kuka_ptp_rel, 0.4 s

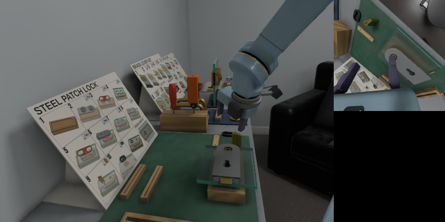R joints -87 28 -79 136 11 30 -87, 405 72 134, 28 -27 -92, -92 19 -33, 72. Torso joints 507. Base. Camera 122 612 403, 68 -65 -34, -71 -70 -8

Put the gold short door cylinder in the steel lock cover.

PTP_REL {A1 16.45, A2 -3.05, A3 8.11, A4 0.86, A5 21.41, A6 -7.12, A7 7.54}
